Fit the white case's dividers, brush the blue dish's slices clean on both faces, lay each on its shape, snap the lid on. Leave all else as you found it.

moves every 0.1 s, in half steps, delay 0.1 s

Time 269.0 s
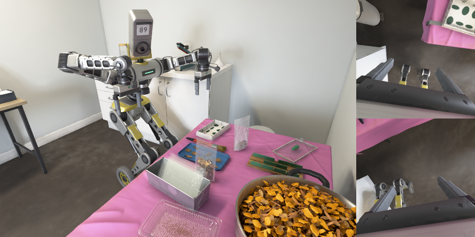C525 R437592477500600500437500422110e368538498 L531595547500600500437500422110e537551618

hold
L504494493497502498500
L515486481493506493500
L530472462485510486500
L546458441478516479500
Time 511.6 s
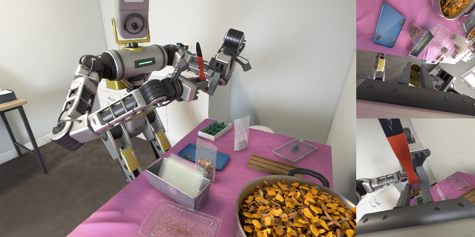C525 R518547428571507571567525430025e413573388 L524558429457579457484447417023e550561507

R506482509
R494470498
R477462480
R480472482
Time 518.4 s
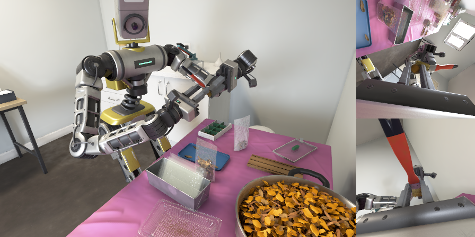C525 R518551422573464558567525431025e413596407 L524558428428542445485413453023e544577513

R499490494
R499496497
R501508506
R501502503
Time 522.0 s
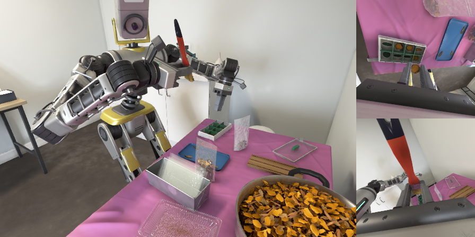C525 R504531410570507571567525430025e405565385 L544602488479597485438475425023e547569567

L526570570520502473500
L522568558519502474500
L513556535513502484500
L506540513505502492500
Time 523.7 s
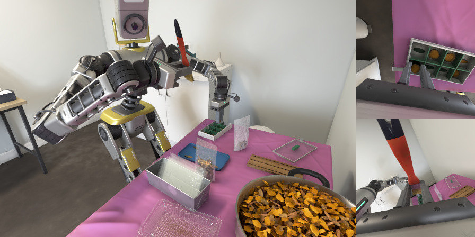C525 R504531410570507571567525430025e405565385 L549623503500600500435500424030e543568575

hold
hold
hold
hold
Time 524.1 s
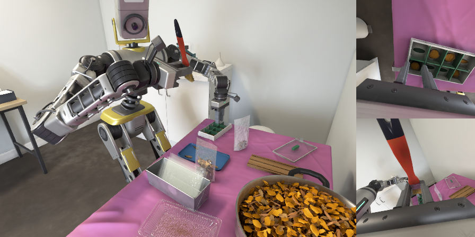C525 R504531410570507571567525430025e405565385 L549623503500600500435500424032e543568575

hold
L498484496498500503488
L492468487497498505500
L476462460493498510500
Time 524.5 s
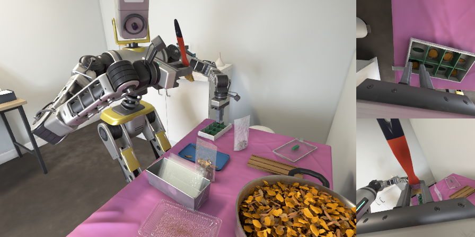C525 R504531410570507571567525430025e405565385 L549620502498600499435498424020e543567574

L460462433492500516500
L451468418493502514500
L448478411494504513500
L446486407496506509500e515530404
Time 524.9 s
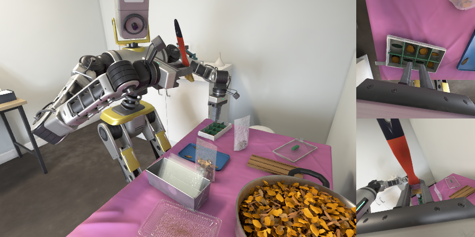C525 R504531410570507571567525430025e405565385 L538613485488599493435487425020e546576559

L446492407498508506500e517512401
L448496408499508502500e515498400
L449502409501508498500e508496397
L450508412504510493500e503490394
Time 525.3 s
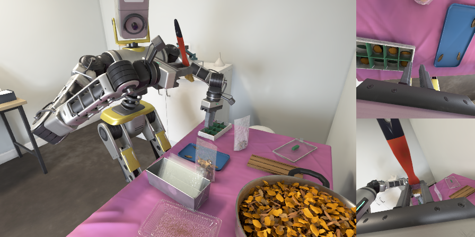C525 R504531410570507571567525430025e405564385 L527612465486599495431486429020e549577536

L453514414505510489500e492492392
L458524418503508485500e478500399
L463534428504508483500
L477536454503506488500
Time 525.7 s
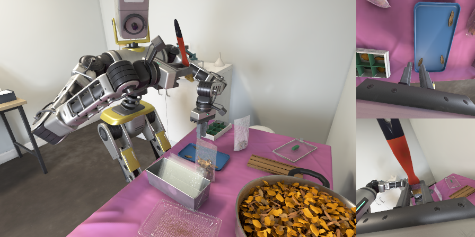C525 R504531410570507571567525430025e405565385 L517618447496600499425497434020e545577513

L490532482501502491500
L499520497
hold
hold
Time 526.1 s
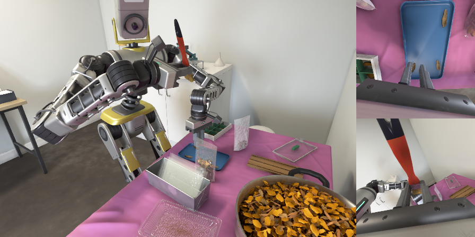C525 R504531410570507571567525430025e405565385 L516622444500600500424500435020e543578511

hold
L500508500
L502516501500502500500
L502522501
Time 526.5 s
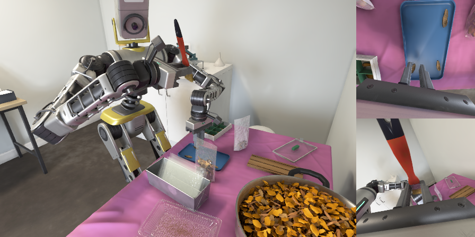C525 R504531410570507571567525430025e405565385 L516624444500600500424500435020e542579511

L502522501
L500520500
L500516500
L497510505
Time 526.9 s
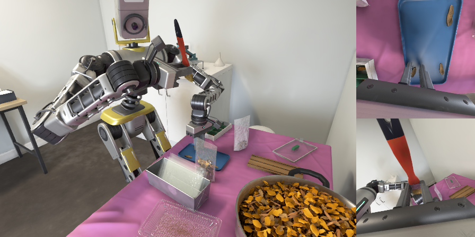C525 R504531410570507571567525430025e405565385 L517628444500600500424500435020e542580512

L493504510
L492500512
L491500511
L489500510
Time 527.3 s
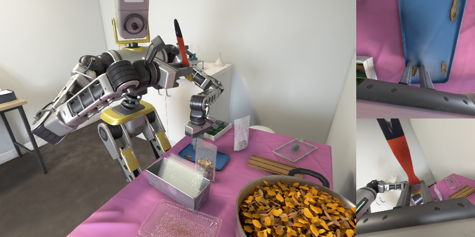C525 R504531410570507571567525430025e405565385 L515629447500600500424500435020e542581513

L490500508
L492500504
hold
L500500500
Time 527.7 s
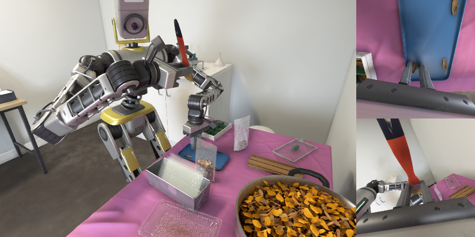C525 R504531410570507571567525430025e405565385 L513629448500600500424500435020e541581514

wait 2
L500502500
L500504500
L500504500
hold
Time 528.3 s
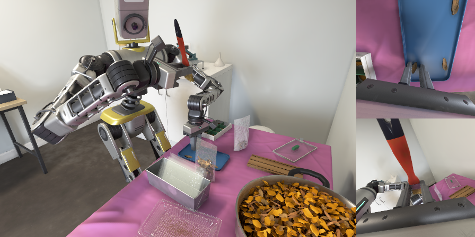C525 R504531410570507571567525430025e405565385 L513629448500600500424500435020e541582514

hold
L500502500500500500489
hold
hold
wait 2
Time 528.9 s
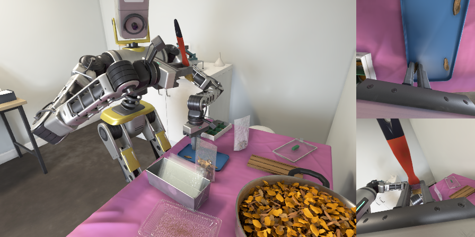C525 R504531410570507571567525430025e405565385 L513629448500600500424500435009e541582514

hold
L500486500
L500468500
L499448497497498505500
L502434494495498511500
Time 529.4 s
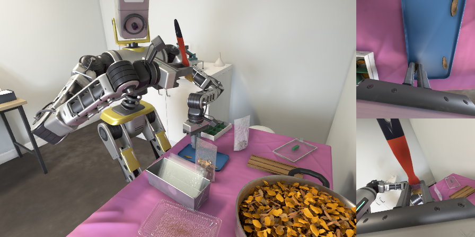C525 R504531410570507571567525430025e405565385 L513624448499600500424499435009e543580513

L507418486492496519500e526460500
L510404478488494526500e532448502
L511398472487492530500e524456499
R502500501 L514400468487494530500
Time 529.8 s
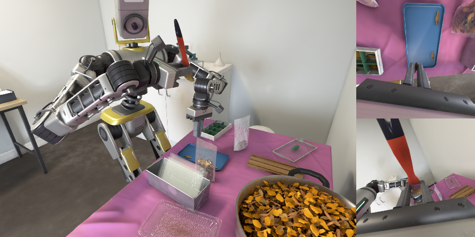C525 R504531410570507571567525430025e405565385 L515605444484598492428483433009e548571513

R506502509 L516400468487494530500
R514506519 L518400469487494530500
R526510534 L519400467487494530500
R535516545 L519400464489494531500
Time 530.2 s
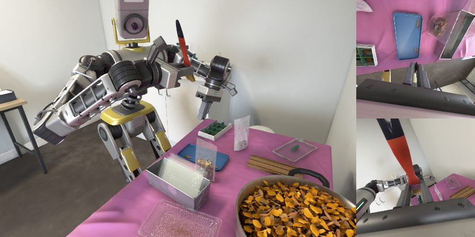C525 R506532413570507571567525430025e407566385 L519583437462591482438461432009e550564510

R539524550 L520404465489494531500e506458480
R535528549 L519410467489494528500e510450485
R525524535 L515432477491496521500e506462487
R513516520 L508458484496498514500
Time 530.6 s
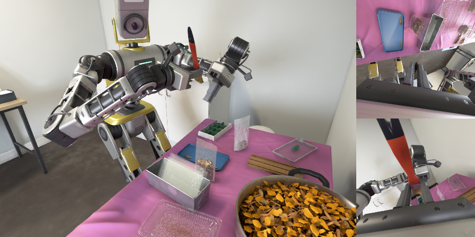C525 R514538424570507571567525431025e412569386 L523562430444578473451443434009e551555506

R506508509 L504480491
hold
hold
hold
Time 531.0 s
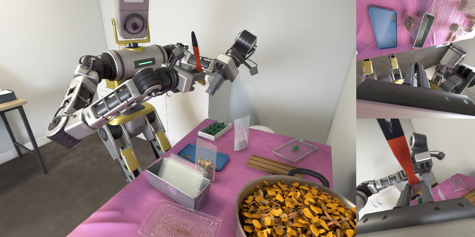C525 R515539426570507571567525430025e413569387 L524558428441576472454440434009e551554505

hold
R515514517
R528528530
R522532521
R507528504
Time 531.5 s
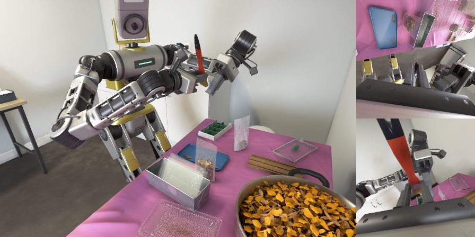C525 R519543430570507571567525431025e416572388 L524558428441576472454440434009e551554505

R495524497
R491520496
R491516499
R496514502
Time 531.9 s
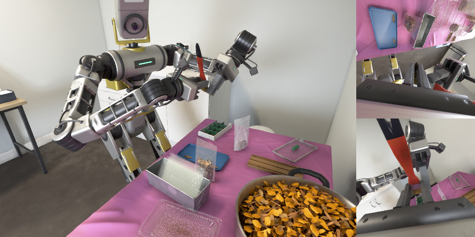C525 R518548429570507571567525430025e413575389 L524558428441576472454440434009e551554505

R496500495e493492496
R495490489
R498498496
R504508508
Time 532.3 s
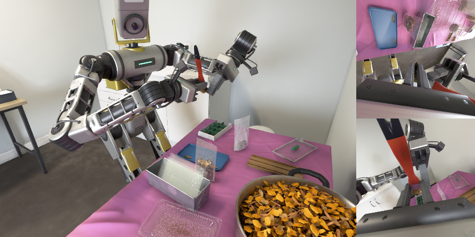C525 R517548428570507571567525430025e412573388 L524558428441576472454440434009e551554505

R502502504
R496490492
R498498496
R504510508
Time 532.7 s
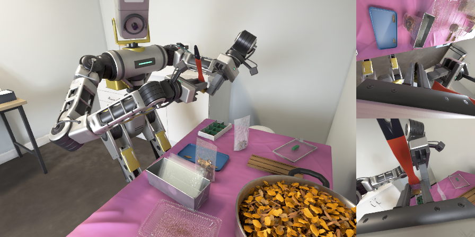C525 R517548428570507571567525430025e412573388 L524558428441576472454440434009e551554505

R502502504
R496490492
R498498496
R504508508
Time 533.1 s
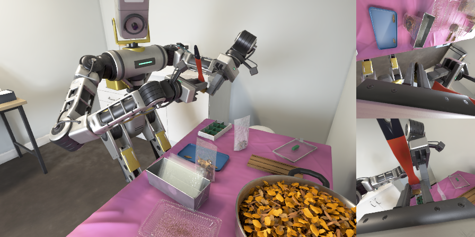C525 R517548428570507571567525430025e412574389 L524558428441576472454440434009e551554505

R502502504
R496492492
R498498496
R504508508
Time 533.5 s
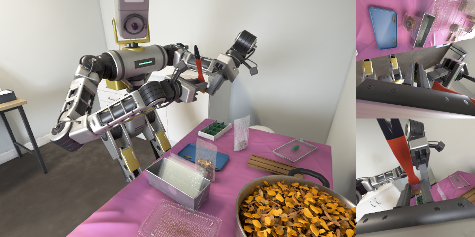C525 R517548428570507571567525430025e412574389 L524558428441576472454440434009e551554505

R502502504
R496490492
R498498496
R504510508
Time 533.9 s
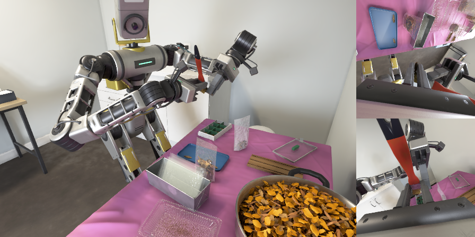C525 R517548428570507571567525430025e413574389 L524558428441576472454440434009e551554505

R501504503
R496490492
R499496497
R504510508
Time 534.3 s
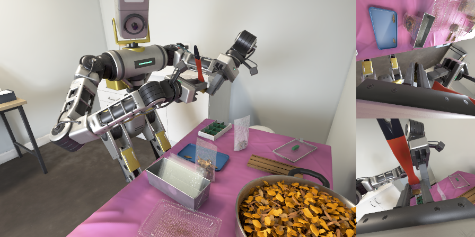C525 R517548428570507571567525430025e413574389 L524558428441576472454440434009e551554505

R501504503
R496490492
R499496497
R504510508
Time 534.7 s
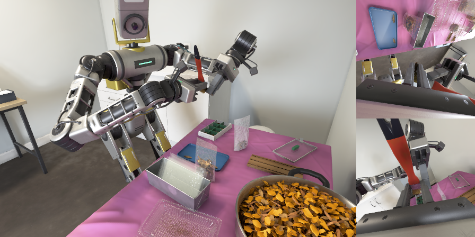C525 R517548428570507571567525430025e413574389 L524558428441576472454440434009e551554505

R501504503
R496490492
R499498497
R504510508
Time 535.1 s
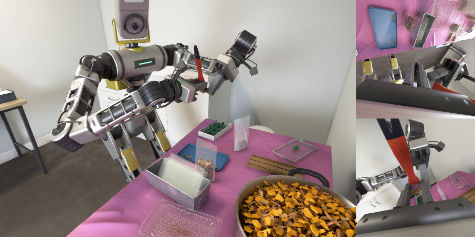C525 R517548428570507571567525430025e413574389 L524558428441576472454440434009e551554505

R501502503
R496490492
R499498497e496490495
R504510508e498496499
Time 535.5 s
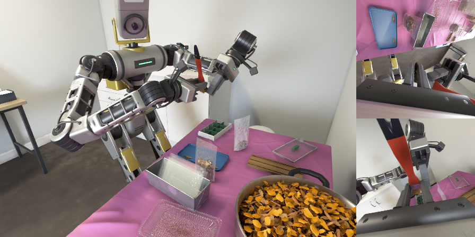C525 R517548428570507571567525430025e413574389 L524558428441576472454440434009e551554505

R501502503e498500499
R494490494e497496498
R498496496e498498499
R504508508e503504502
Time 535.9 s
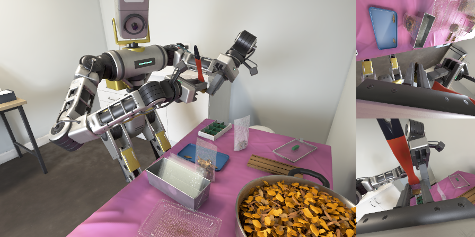C525 R517548428570507571567525430025e412573388 L524558428441576472454440434009e551554505

R503504502e502502501
R496492492e497496498
R498498496e498498499
R504508508e503504502
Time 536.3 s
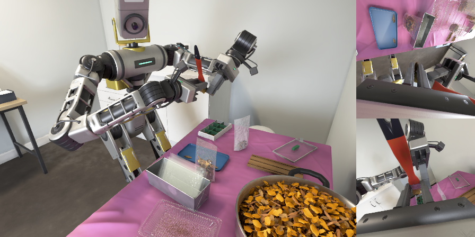C525 R517548428570507571567525430025e412573388 L524558428441576472454440434009e551554505

R502502504e502502501
R494492494e497496498
R498498496e498498499
R506508506e503504502
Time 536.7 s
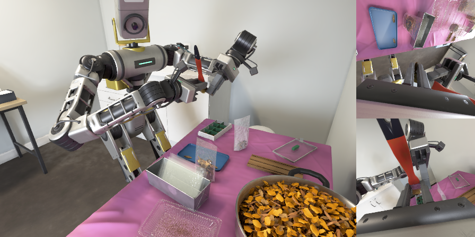C525 R517548428570507571567525430025e412573388 L524558428441576472454440434009e551554505

R502502501e502502501
R494492494
R498498499
R504508508
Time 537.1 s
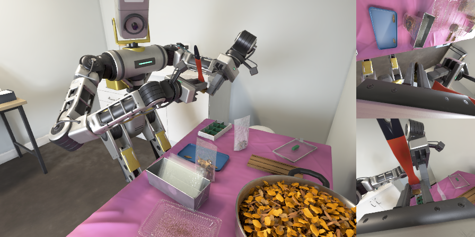C525 R517548428570507571567525430025e412573388 L524558428441576472454440434009e551554505

R502502501
R496490492
R499498497
R504510508
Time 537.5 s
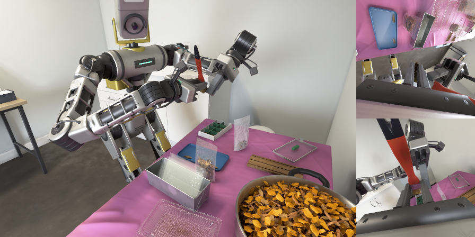C525 R517548428570507571567525430025e412574389 L524558428441576472454440434009e551554505

R501502503
R496490492
R499498497
R504510508
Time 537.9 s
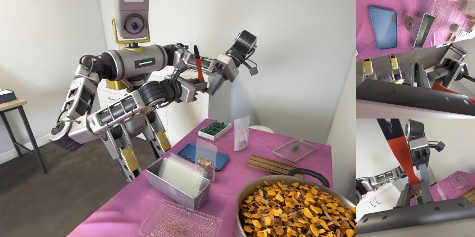C525 R517548428570507571567525430025e413574389 L524558428441576472454440434009e551554505

R501502503
R496490492
R498498496
R504510508
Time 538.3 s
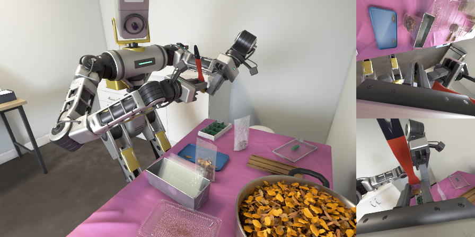C525 R517548428570507571567525430025e412574389 L524558428441576472454440434009e551554505

R502502504
R496490492
R498498496
R504510508
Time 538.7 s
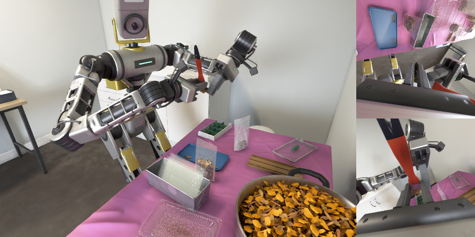C525 R517548428570507571567525430025e413574389 L524558428441576472454440434009e551554505

R502502504
R496490492
R496494492
R501504503
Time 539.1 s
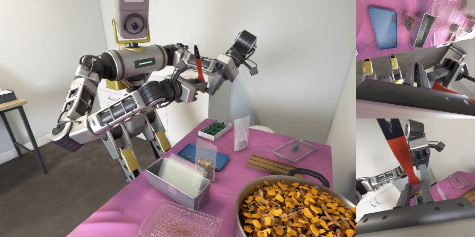C525 R517548428570507571567525430025e412574389 L524558428441576472454440434009e551554505

hold
hold
hold
R498496496
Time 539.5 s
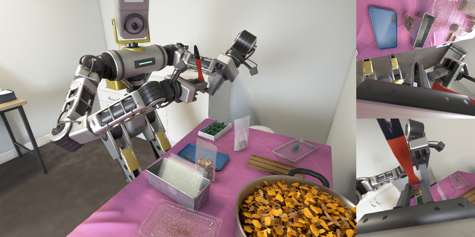C525 R517548429570507571567525430025e413574389 L524558428441576472454440434009e551554505

R497494493
R502502501
R505512511
R502504504
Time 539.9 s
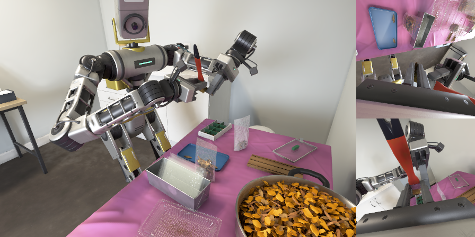C525 R517549429570507571567525431025e413575389 L524558428441576472454440434009e551554505

R496490492
R498496496
R504510508
R502504504
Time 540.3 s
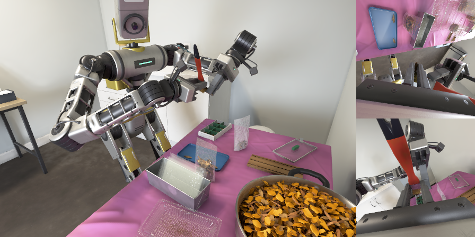C525 R517548429570507571567525430025e413575389 L524558428441576472454440434009e551554505

R496492492
R498496496
R504508508e499496497
R502502504e498494496
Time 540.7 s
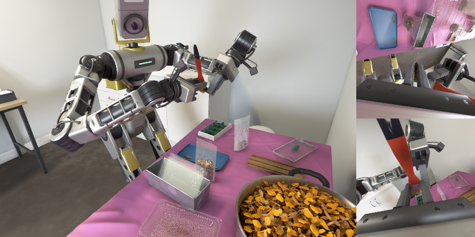C525 R517548429570507571567525430025e413574389 L524558428441576472454440434009e551554505

R496490492e496492495
R498498496499500502500e500498500
R504510508e502506504
R502502504e500502500
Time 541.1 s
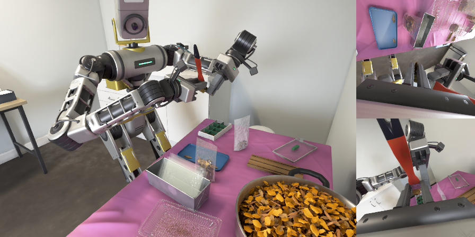C525 R517549429570508571567525430025e413574389 L524558428441576472454440434009e551554505

R496490492
R498498496
R504510508
R502502504
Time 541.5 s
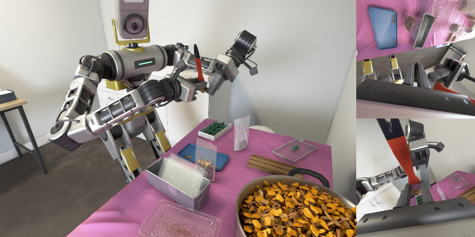C525 R517549429570508571567525430025e413574389 L524558428441576472454440434009e551554505

R496490492
R498498496
R504510508
R502502504
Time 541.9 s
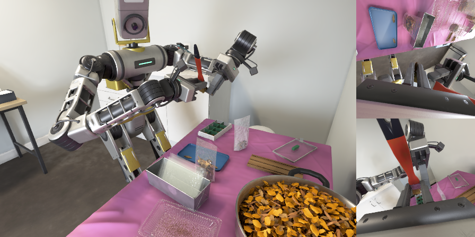C525 R517549429570508571567525430025e413574389 L524558428441576472454440434009e551554505

R497488493
R507480497
R516476508
R497464493
